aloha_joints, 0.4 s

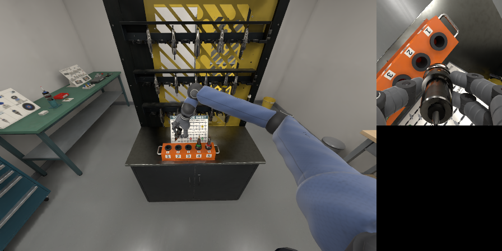R joints 73 32 -70 103 -84 -23 121, 820 -35 248, 30 24 -93, 78 50 38, 30, tips 0 -32 177, 15 24 176, -15 18 175. Torso joints 866. Base. Camera 145 -17 844, 78 -10 -62, -13 -99 0
[1.272, 0.551, -1.213, 1.802, -1.467, -0.398, 2.111, 0.20, 0.000, -0.032, 0.177, 0.015, 0.024, 0.176, -0.015, 0.018, 0.175, 0.866, 0.000, 0.000, 0.000]

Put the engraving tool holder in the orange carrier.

[1.513, 0.430, -1.544, 1.631, -1.468, -0.128, 2.311, 0.10, 0.000, -0.009, 0.169, 0.015, 0.006, 0.169, -0.015, 0.010, 0.172, 0.865, 0.000, 0.000, 0.000]
